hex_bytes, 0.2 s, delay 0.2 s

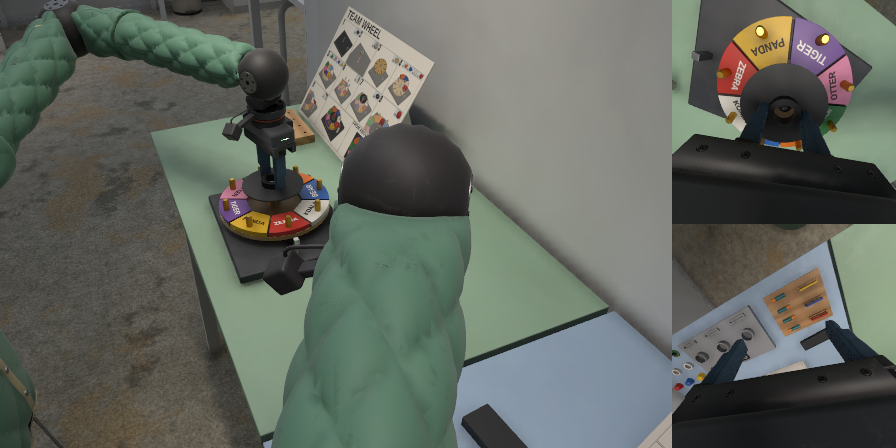R 43 419 316, 0 100 0, -15 0 99, 110. L -127 600 951, 0 100 0, -59 0 80, 43. Base. Camera 706, 0 60 80, 100 1 0

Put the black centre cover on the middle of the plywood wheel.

80080080080080080000080080384A800800800B32800800800
